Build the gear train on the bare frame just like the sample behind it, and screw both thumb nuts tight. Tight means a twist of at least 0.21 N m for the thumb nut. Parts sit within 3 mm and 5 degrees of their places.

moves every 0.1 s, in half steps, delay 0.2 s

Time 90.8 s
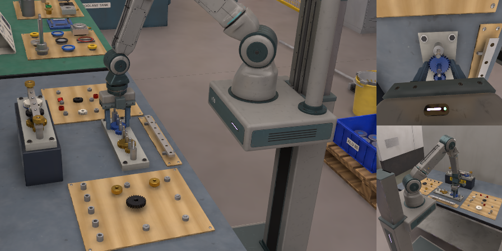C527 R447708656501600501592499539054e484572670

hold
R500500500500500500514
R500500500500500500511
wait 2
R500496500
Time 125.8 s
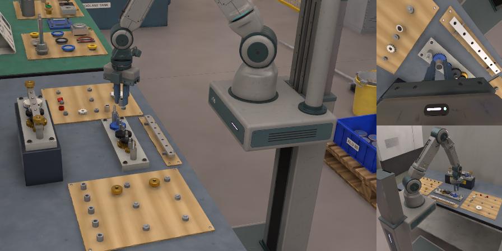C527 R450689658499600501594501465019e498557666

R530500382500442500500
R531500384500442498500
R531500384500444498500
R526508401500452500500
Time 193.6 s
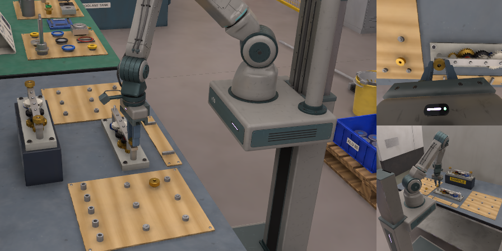C527 R465695607500600500463500593029e487567656

R500500502500620500500
R500500502502620500500
R500500502502620500500
R500500502500620500500
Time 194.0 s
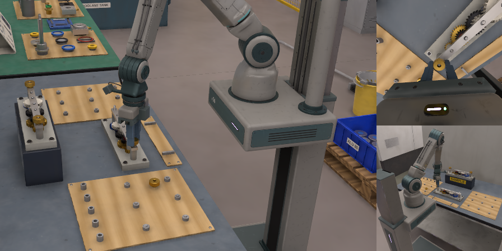C527 R465695607500600500544500590029e492563648

R500500502500620498500
R500500502500620498500
R500500502502620500500
R499500504502620500500
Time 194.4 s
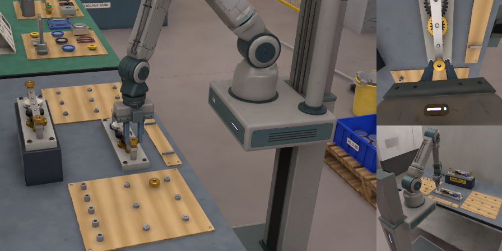C527 R465695607500600499596500528029e496561640

R497500504502620500500
R497500504500620500500
R497500504500620500500
R497500504500620500500e524502454
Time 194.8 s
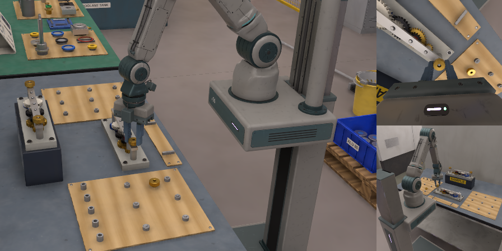C527 R465695607500600500585500448029e500560632

R497500504500620500500
R497500504502620500500
R497500504502620500500
R497500504500620500500
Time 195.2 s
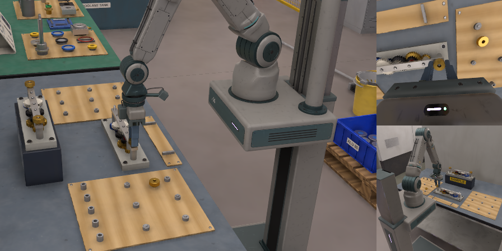C527 R465695606500600500519500402029e505560623

R497500505500620502500
R497500505502620502500
R497500505502620502500
R497500505502620500500
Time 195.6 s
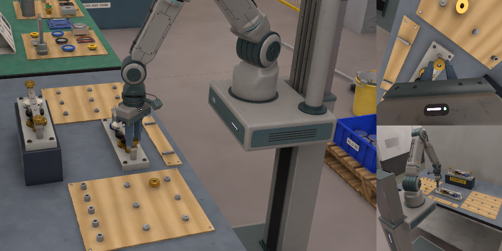C527 R465695606500600499440500420029e509561616

R497500505502620500500
R497500505502620502500
R497500505502620502500
R497500505502620502500
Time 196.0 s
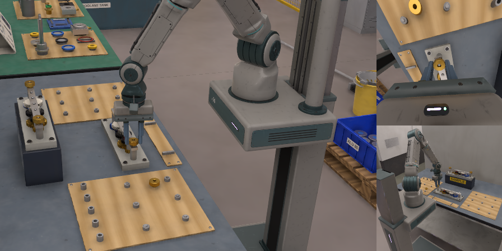C527 R465695606501600500400501491029e514564607

R497500505502620502500
R496500507502620502500
R496498507502620502500
R496498507502612502500
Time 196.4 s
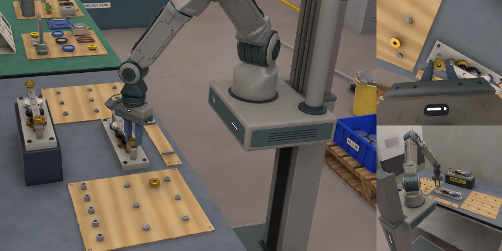C527 R465695606501600499426501567029e518568599

R496498507502574502500
hold
R497498505502506500500
hold
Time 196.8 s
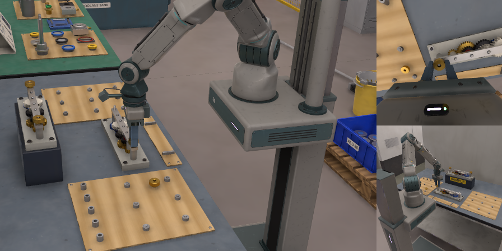C527 R465695606500600499481501598029e522572592

hold
hold
R496498507502498500515
R496498507502498500511
R500500502502498500500
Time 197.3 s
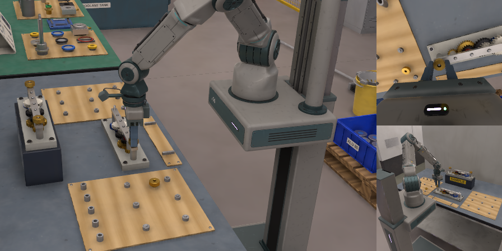C527 R465695606500600499482501598031e523572592

R502502498
R502502500500474500500
R502500500500430498500
R500500500500396498500
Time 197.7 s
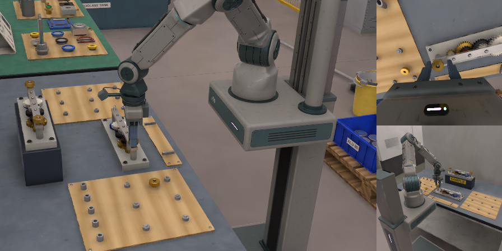C527 R464695607500600500481500598040e523573592

R500500498500382500500
R500500502500380500500
R500500502500380498500
R500500500500380498500
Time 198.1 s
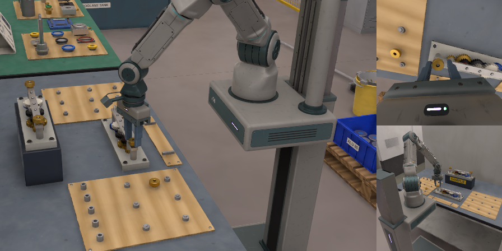C527 R465695607500600500429500570040e519569598

R500500498500380498500
R500498500500380500500
R500500500500380500500
R500500500500380498500
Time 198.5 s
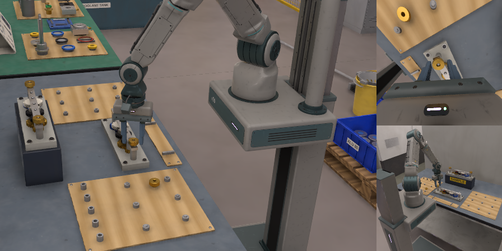C527 R465695607500600500400500494040e514564606

R500500500500380498500
R500500500500380498500
R502500500500380498500
R502500500500382498500e481494533
